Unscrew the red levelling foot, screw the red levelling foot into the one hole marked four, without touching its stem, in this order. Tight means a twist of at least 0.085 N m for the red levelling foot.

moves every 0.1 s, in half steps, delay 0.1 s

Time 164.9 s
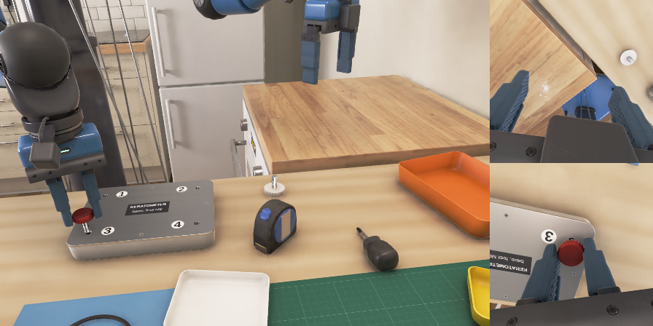C528 R436581360500600500413500451029e382526419 L537548419500600500426500433094e483513472

hold
R498492500
R498486500
R500482500
R500482500
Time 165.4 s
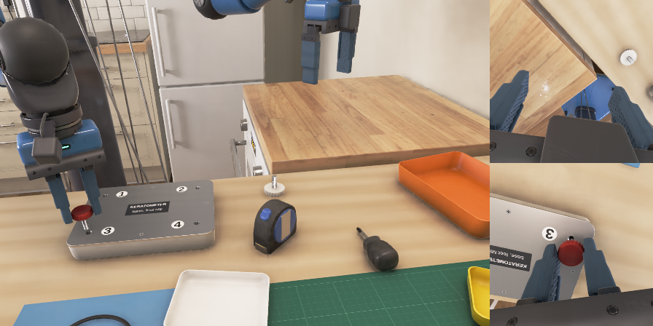C528 R436579360500600500414500450029e382526419 L537548419500600500426500433094e483513472

R500486500
hold
hold
hold
R523496501500494500500
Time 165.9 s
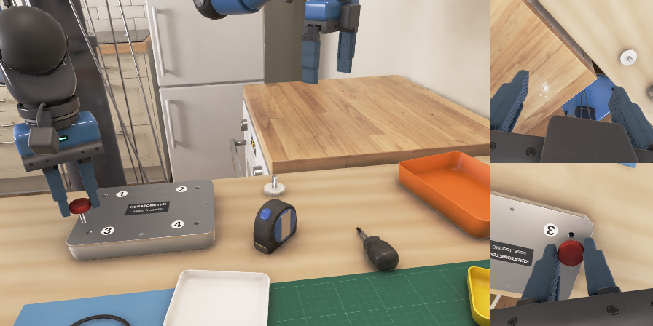C528 R436576360500600500414500450029e382526419 L537548419500600500426500433094e483513472

R548494504500490500500
R567492506500488500500
R577492506500486500500
R585494507500484500500
R590498508500484498500
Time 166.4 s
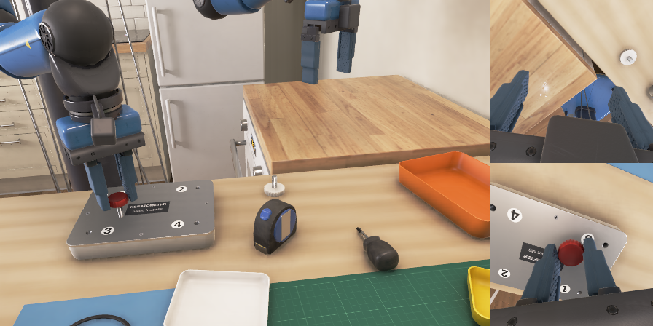C528 R452575361499600500420499441029e391523414 L537548419500600500426500433094e483513472

R588502508500486498500
R581504507502488498500
R569506506502490498500
R552506505500492498500
R527502502
